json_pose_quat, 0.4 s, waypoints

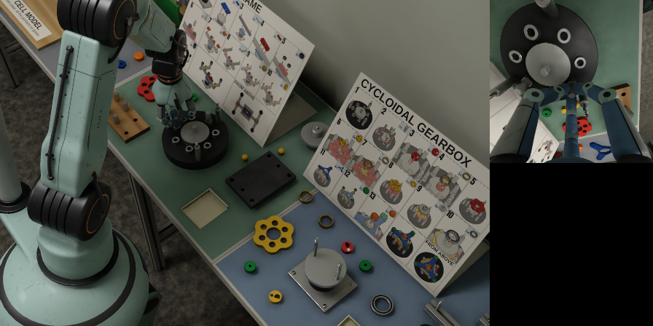R 327 193 70, -1 0 -100, -64 77 0, 9, tips 0 -12 146, 11 7 146, -11 7 146. Base. Camera -164 -708 1265, 37 46 -81, 78 -62 0
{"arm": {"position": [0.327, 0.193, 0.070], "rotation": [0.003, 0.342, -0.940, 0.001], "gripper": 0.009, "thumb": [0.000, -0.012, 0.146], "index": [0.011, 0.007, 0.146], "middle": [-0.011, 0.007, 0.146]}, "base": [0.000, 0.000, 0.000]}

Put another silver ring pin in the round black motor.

{"arm": {"position": [0.327, 0.193, 0.071], "gripper": 0.008, "thumb": [0.000, -0.013, 0.146], "index": [0.012, 0.008, 0.146], "middle": [-0.012, 0.007, 0.146]}}
